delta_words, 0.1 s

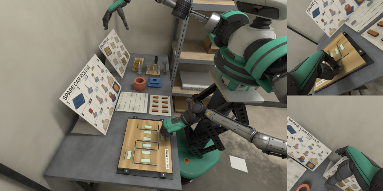R -141 224 785, 3 100 -1, -100 3 1, 96, tips 15 -12 123, 21 106 124, 4 106 125, -13 107 122, -28 104 102. L 138 611 368, -8 99 -11, 100 8 -3, 0, tips 15 -40 124, 24 -51 125, 7 -52 125, -10 -43 56, -22 -41 51. Base. Camera 657, 2 68 73, 100 -3 0

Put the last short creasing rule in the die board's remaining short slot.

R right 0 L down 3 tipaway 1t502483494i497510496m499508496r500500500l501500500 B500500500
